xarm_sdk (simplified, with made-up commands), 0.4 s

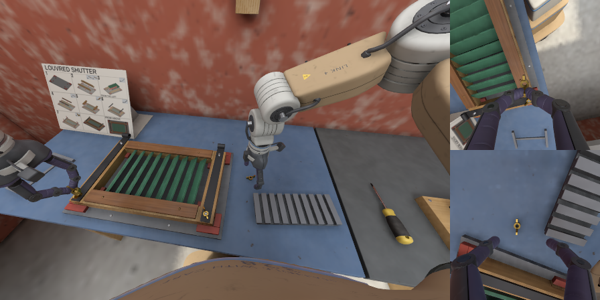R 365 -129 69, 0 0 -100, -99 -15 0, 80, tips 0 -52 146, 0 45 147. L 306 361 187, 4 -3 -100, -87 50 -5, 0, tips 0 7 145, 0 -7 146. Base. Camera 98 -6 529, 64 -7 -76, -10 -99 0
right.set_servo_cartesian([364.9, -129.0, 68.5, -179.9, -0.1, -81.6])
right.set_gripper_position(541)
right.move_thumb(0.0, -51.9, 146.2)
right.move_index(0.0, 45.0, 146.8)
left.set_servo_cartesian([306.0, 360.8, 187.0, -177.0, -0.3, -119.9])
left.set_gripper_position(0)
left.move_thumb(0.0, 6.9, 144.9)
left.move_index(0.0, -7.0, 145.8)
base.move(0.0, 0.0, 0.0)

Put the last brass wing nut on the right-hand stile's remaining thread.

right.set_servo_cartesian([364.9, -128.3, 66.3, -179.7, 0.0, -81.6])
right.set_gripper_position(353)
right.move_thumb(0.0, -39.3, 146.2)
right.move_index(0.0, 26.6, 146.9)
left.set_servo_cartesian([306.0, 360.8, 186.7, -177.1, -0.3, -119.9])
left.move_thumb(0.0, -14.4, 132.2)
left.move_index(0.0, 25.7, 124.5)
